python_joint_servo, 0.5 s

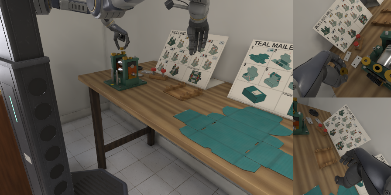R joints 106 100 -89 115 109 -50 -16, 375 -373 248, 0 0 -100, 94 35 0, 44, tips 15 17 124, 22 76 126, 4 76 126, -13 76 121, -27 78 109. L joints 52 92 -100 98 83 -44 13, 523 148 181, 0 0 -100, -79 61 0, 18, tips 15 -30 124, 24 -62 125, 6 -63 125, -10 -43 56, -22 -42 51. Torso joints 586. Base. Camera -405 -717 411, 74 54 -41, 59 -81 0
right.servo_j([1.855, 1.744, -1.562, 2.001, 1.897, -0.877, -0.281])
right.gripper.move(0.044)
right.move_thumb(0.015, 0.017, 0.124)
right.move_index(0.022, 0.076, 0.126)
right.move_middle(0.004, 0.076, 0.126)
right.move_ring(-0.013, 0.076, 0.121)
right.move_little(-0.027, 0.078, 0.109)
left.servo_j([0.903, 1.606, -1.739, 1.719, 1.441, -0.760, 0.225])
left.gripper.move(0.018)
left.move_thumb(0.015, -0.030, 0.124)
left.move_index(0.024, -0.062, 0.125)
left.move_middle(0.006, -0.063, 0.125)
left.move_ring(-0.010, -0.043, 0.056)
left.move_little(-0.022, -0.042, 0.051)
torso.move(0.586)
base.move(0.000, 0.000, 0.000)

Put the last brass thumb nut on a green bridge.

right.move_index(0.021, 0.077, 0.126)
left.servo_j([0.581, 1.737, -1.691, 1.905, 1.044, -1.236, 1.402])
left.gripper.move(0.003)
left.move_thumb(0.016, -0.046, 0.120)
left.move_index(0.022, -0.054, 0.123)
left.move_middle(0.006, -0.055, 0.122)
left.move_ring(-0.011, -0.043, 0.055)
